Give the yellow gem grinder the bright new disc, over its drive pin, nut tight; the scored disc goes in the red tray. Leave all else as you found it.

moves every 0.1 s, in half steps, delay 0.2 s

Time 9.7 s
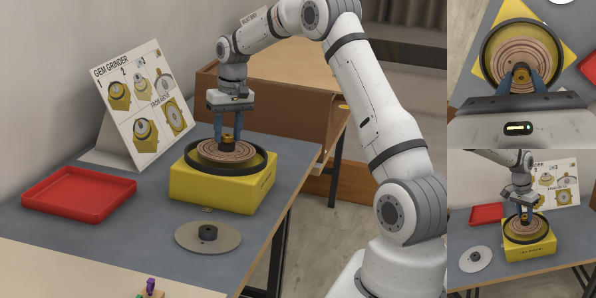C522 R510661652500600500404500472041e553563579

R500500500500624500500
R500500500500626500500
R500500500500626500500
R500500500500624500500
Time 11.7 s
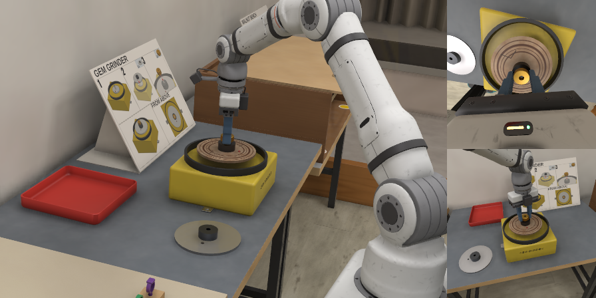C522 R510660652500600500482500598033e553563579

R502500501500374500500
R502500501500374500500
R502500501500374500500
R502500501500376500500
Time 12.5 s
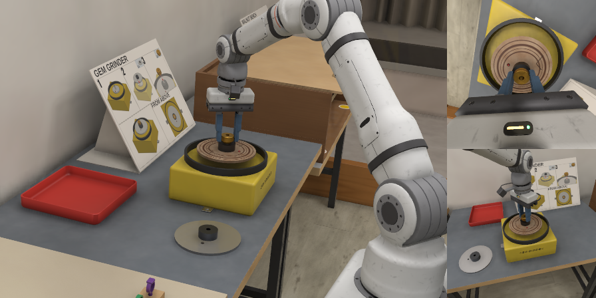C522 R510660651500600500408500460033e553563578

R500500500500376500500
R500500500500374500500
R500500500500374500500
R500500500500376500500
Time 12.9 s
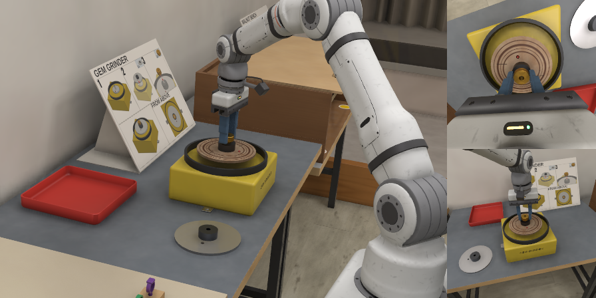C522 R510660652500600500463500407033e554563578

R500500500500376500500
R500500500500374500500
R500500500500374500500
R500500500500374500500
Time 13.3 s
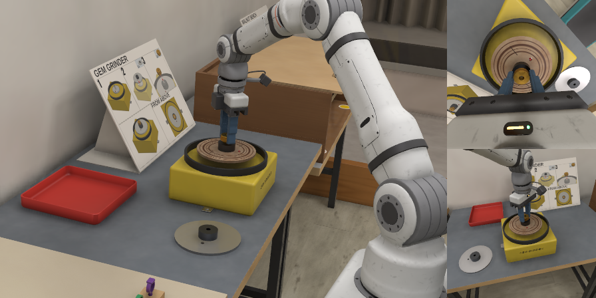C522 R510660652500600500550500413033e554563578

R500500500500376500500
R500500500500376500500
R501500498500382500500
R501500498500424500500
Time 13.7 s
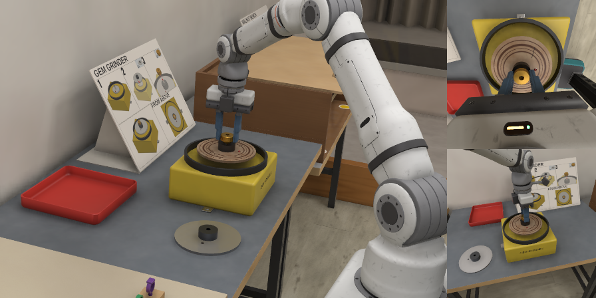C522 R510660652500600500599500485033e554563579

R501500498500470500500
hold
hold
R501500498500502500510
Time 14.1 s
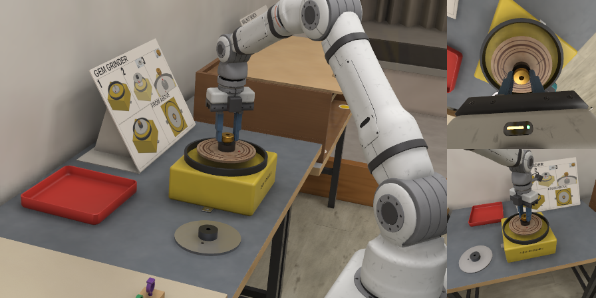C522 R510660652500600500595500530033e554563579

R501500498500502500508
hold
hold
R499498502500508500500
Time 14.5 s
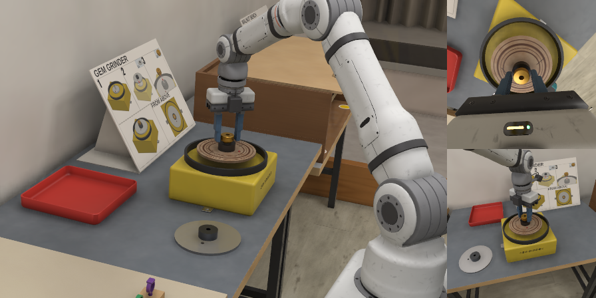C522 R510660651500600500596500530042e554563578

R500498500500550500500
R500500500500596500500
R500500500500620500500
R500500500500624500500
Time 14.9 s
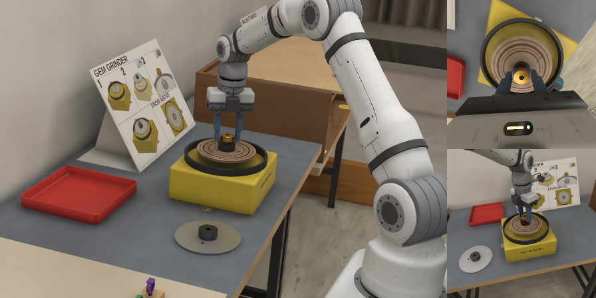C522 R510660652500600500600500506041e554563579

R500500500500624500500
R502500501500626500500
R502500501498626499500
R500498500498624499500
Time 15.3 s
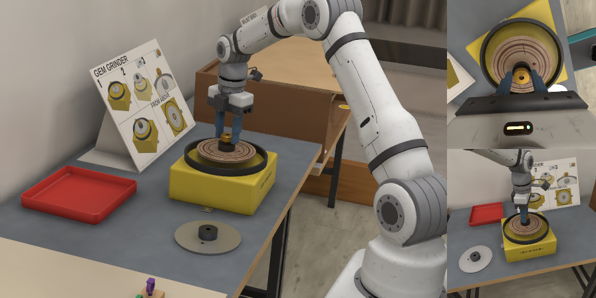C522 R510660652500600500568501427041e554563578

R500498500500624500500
R500500500501626498500
R501500498500626500500
R500500500500624500500
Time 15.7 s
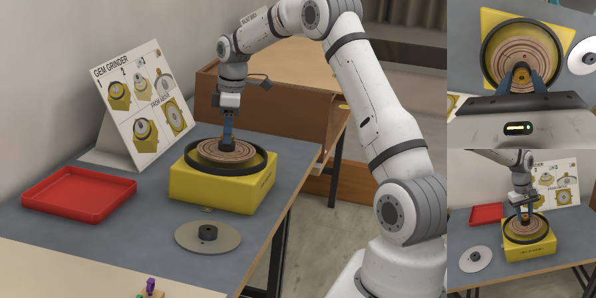C522 R510660652500600500473500404041e554563578

R500498500500624500500
R500500500500624500500
R500500500500626500500
R500500500500626500500
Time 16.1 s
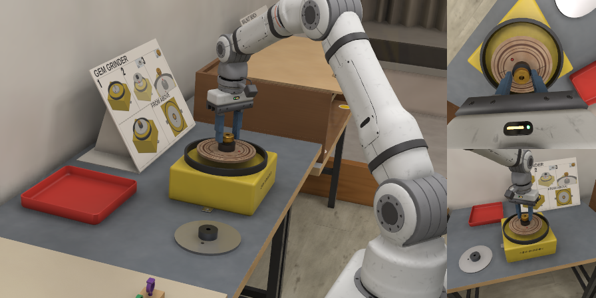C522 R510660652500600500413500451041e554563578

R500500500500624500500
R500500500500624500500
R500498500500624500500
R500498500500626500500
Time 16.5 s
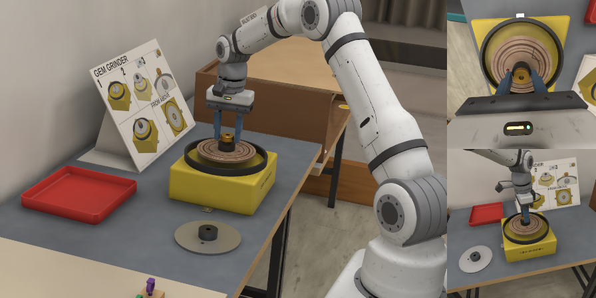C522 R510660652500600500412500548041e553563579

R500500500500626500500
R501500498500624500500
R501500498502624501500
R500500500502626501500
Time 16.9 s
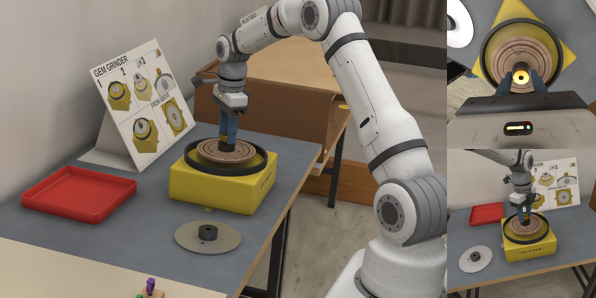C522 R510660652500600500472500596041e553563579

R500500500500626500500
R500500500500616500460
R500498500500574500500
R500498500500530500500
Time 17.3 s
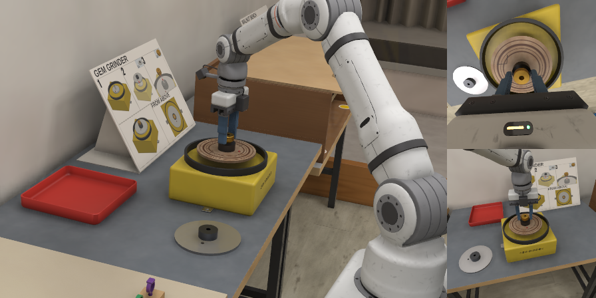C522 R510660652500600500565500576041e553563579

hold
R500500500500492500500
R500500500500448500500
R500500500500404500500
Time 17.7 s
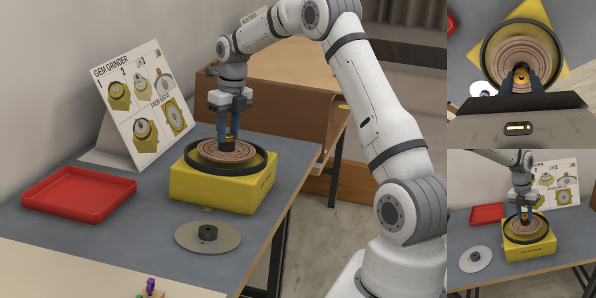C522 R510660652500600500574500567033e553563579

R500500500500380500500
R500500500500376500500
R500500500500374500500
R500500500500374500500
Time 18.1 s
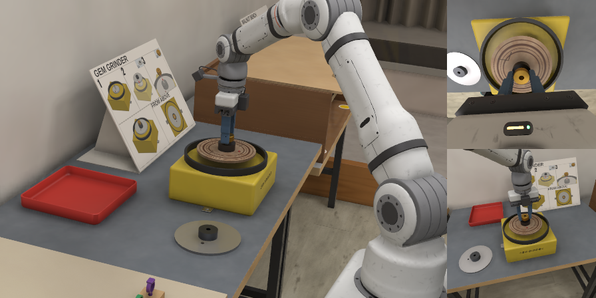C522 R510660652500600500505500600033e553563579

R500500500500376500500
R500500500500376500500
R500500500500374500500
R500500500500374500500
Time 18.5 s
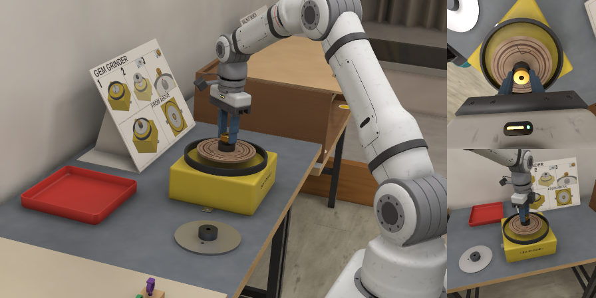C522 R510660652500600500433500574033e553563578

R500500500500376500500
R500500500500376500500
R500500500500374500500
R500498500500374500500
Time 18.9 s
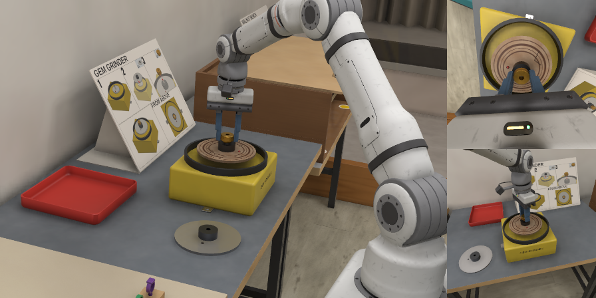C522 R510660652500600500400500493033e554563578

R500498500500376500500
R500498500500376500500
R500498500500374500500
R500498500500374500500
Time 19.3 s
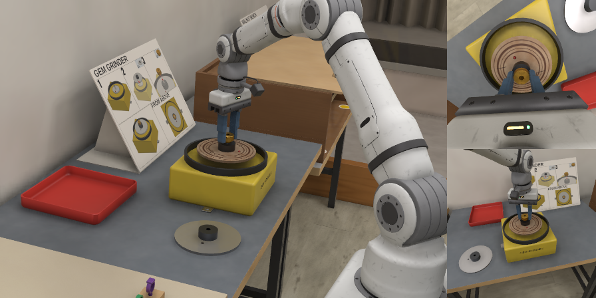C522 R510660652500600500443500418033e554563578

R500498500500374500500
R500500500500376500500
R500500500500376500500
R500500500500374500500
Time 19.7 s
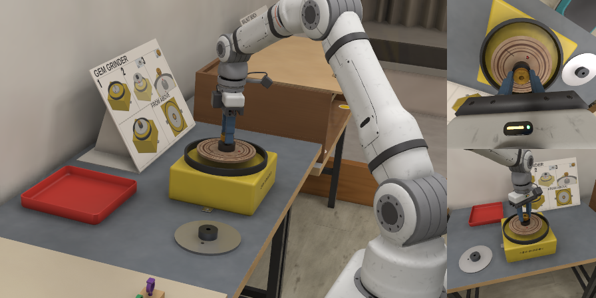C522 R510660652500600500529500404033e554563578

R500500500500374500500
R500500500500376500500
R500500500500376500500
R500500500500382500500
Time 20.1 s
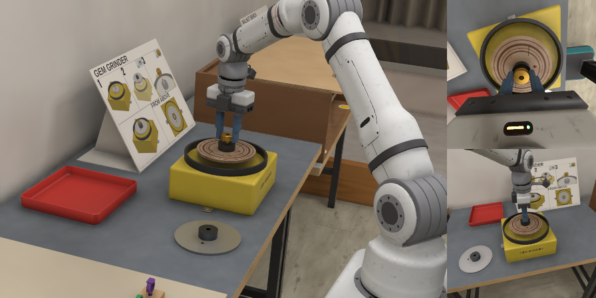C522 R510660652500600500593500463033e554563578

R500500500500424500500
R500500500500470500500
hold
hold
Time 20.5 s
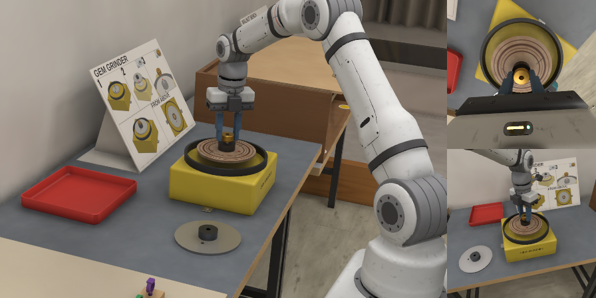C522 R510660652500600500596500529033e554563578

R500500500500500500510
R500500500500500500508
hold
hold
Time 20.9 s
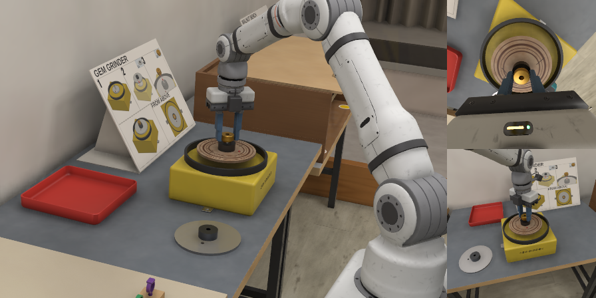C522 R510660652500600500595500530039e554563578

R500498500500508500500
R500498500500550500500
R500500500500596500500
R500500500500620500500
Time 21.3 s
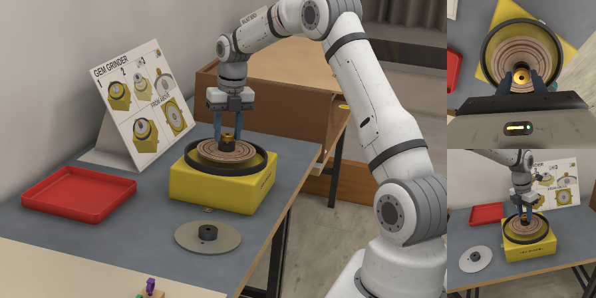C522 R510660652500600500597500524041e554563578

R502500501500624500500
R502498501500626500500
R501498498500626500500
R500500500500624500500
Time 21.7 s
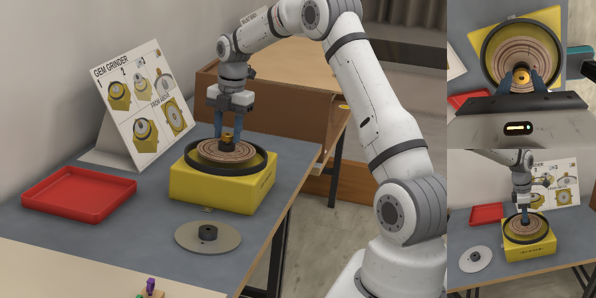C522 R510660652500600500575500434041e554563578

R500500500500624500500
R500500500500626500500
R500500500498626499500
R500500500498624499500
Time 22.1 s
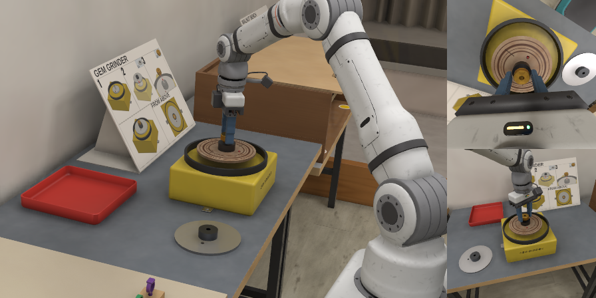C522 R510660652500600500507500400041e554563578

R500500500500624500500
R501498498500624500500
R501498498500626500500
R500500500500626500500
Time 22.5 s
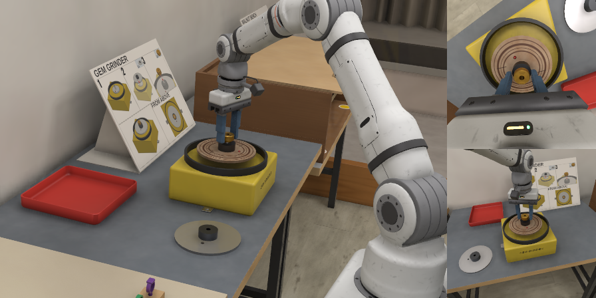C522 R510660652500600500426500433041e554563578

R500500500500624500500
R500500500500624500500
R500500500500624500500
R500500500500626500500
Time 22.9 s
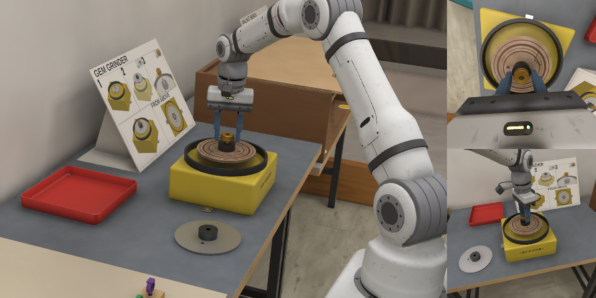C522 R510660652500600500401500516041e554563578

R500500500500626500500
R500498500500624500500
R500500500500624500500
R500500500500626500500
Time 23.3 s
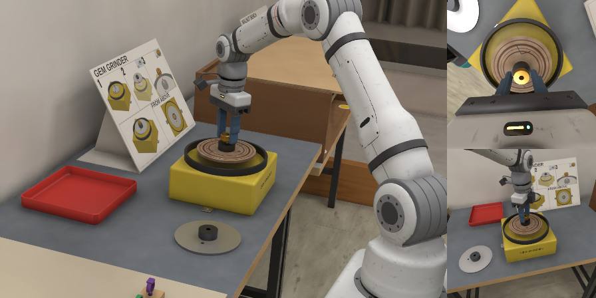C522 R510660652500600500451500587041e553563578

R500500500500626500500
R500498500500624500500
R500498500500616500460
R500500500500576500500
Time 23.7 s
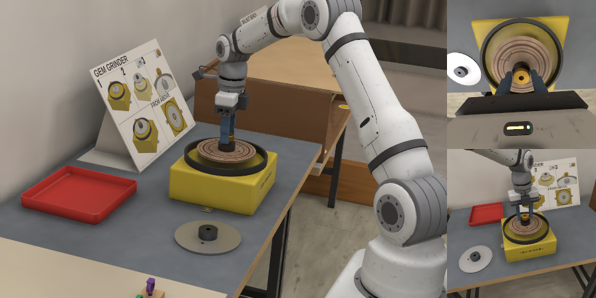C522 R510660652500600500538500592041e553563579

R502500501
hold
hold
hold
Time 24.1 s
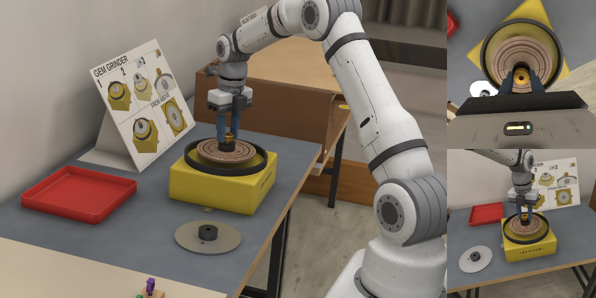C522 R510660652500600500574500567033e554563579

R501498498500492500500
R501498498502450501500
R501498498500404500500
R503498499500380500500
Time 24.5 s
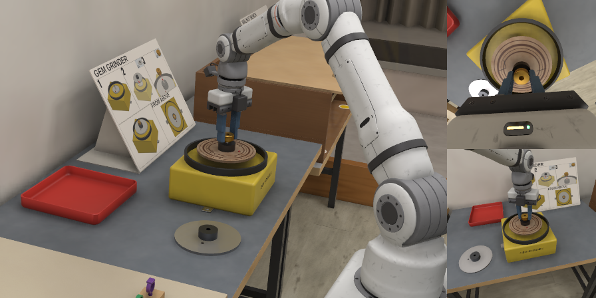C522 R510660652500600500564500576033e554563578

R502498501500376500500
R502498501500376500500
R502498501500374500500
R502498501500374500500
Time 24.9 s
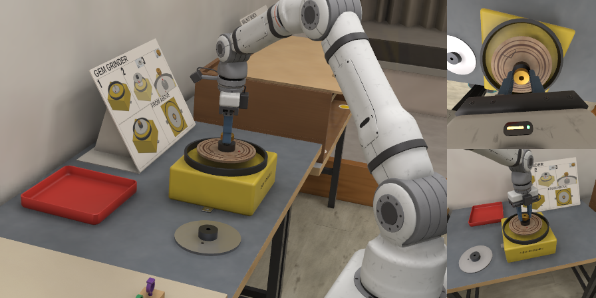C522 R510660652500600500494500600033e554563578

R502498501500374500500
R502498501500374500500
R502498501500374500500
R502498501500376500500
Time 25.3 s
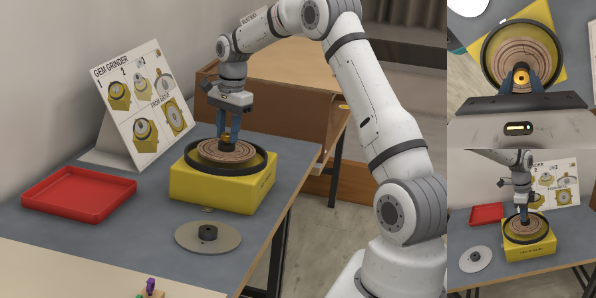C522 R510660651500600500412500547033e554563578

R500498500500376500500
R499498502500376500500
R499498502500374500500
R499498502500374500500
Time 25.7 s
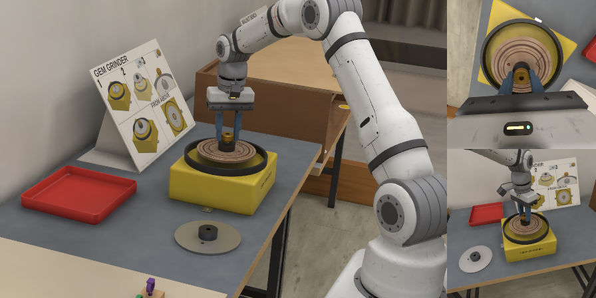C522 R510660651500600500404500471033e554563578

R500498500499374502500
R500498500500376500500
R500498500500376500500
R500498500500374500500
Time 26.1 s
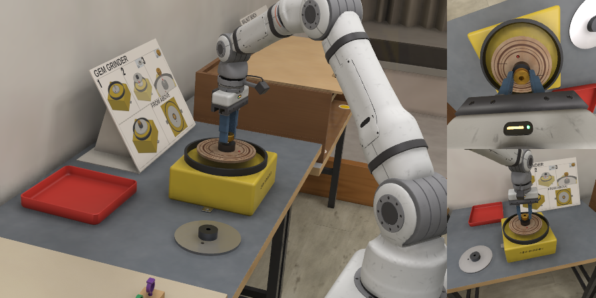C522 R511660652500600500463500407033e554562578

R500498500500374500500
R500498500500376500500
R500498500500376500500
R500498500500374500500
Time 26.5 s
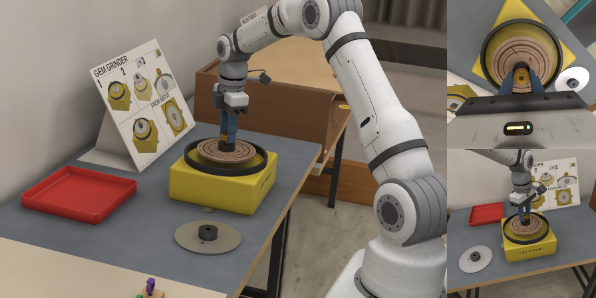C522 R510660652500600500550500413033e554562578

R500498500500374500500
R501498498500376500500
R501498498500384500500
R501498498500424500500
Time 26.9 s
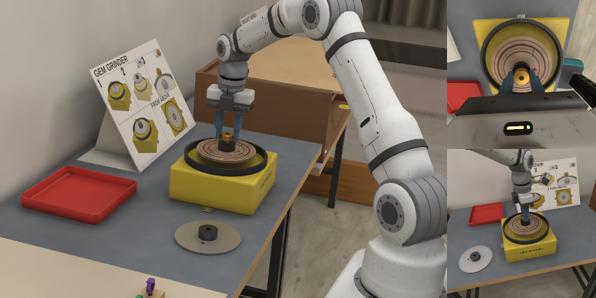C522 R510659652500600500599500485033e554563578

R501498498500470500500
hold
hold
R501498498500500500510
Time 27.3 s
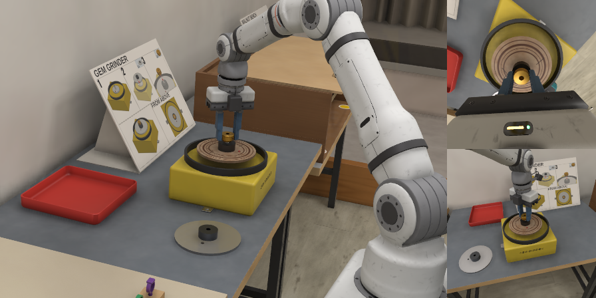C522 R510659652500600500596500529033e554563578

R501498498500500500508
hold
hold
R500502500500508500500
R500500500500550500500
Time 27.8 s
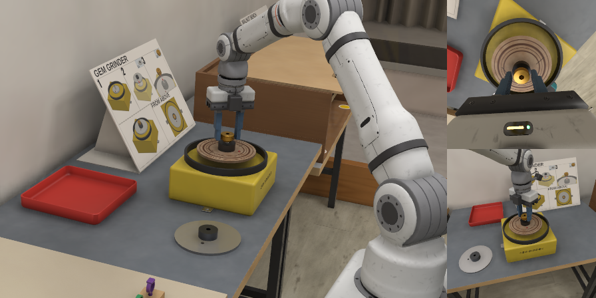C522 R510659651500600500596500529041e554562578

R500500500500596500500
R500500500500620500500
R500500500500624500500
R500500500500624500500
